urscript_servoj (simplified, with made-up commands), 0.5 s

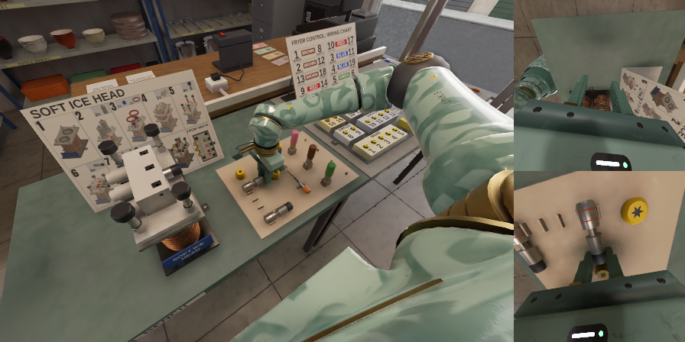R joints 98 53 -113 105 -120 79 -59, 466 -276 25, 0 1 -100, 100 1 0, 24. L joints 128 43 -113 86 -104 109 78, 538 275 270, -1 -1 -100, 96 -27 -1, 41. Torso joints 293. Base. Camera 150 -42 518, 54 -35 -76, -54 -84 0
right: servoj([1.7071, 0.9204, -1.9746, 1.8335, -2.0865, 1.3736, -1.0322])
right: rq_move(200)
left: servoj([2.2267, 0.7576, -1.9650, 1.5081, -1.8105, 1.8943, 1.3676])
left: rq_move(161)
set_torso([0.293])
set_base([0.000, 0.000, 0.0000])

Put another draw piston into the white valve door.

right: servoj([1.8599, 0.7861, -1.8965, 1.8164, -1.9943, 1.5692, -1.0371])
right: rq_move(253)
left: servoj([2.2271, 0.7578, -1.9647, 1.5095, -1.8107, 1.8943, 1.3688])
set_base([0.000, 0.000, -0.0001])
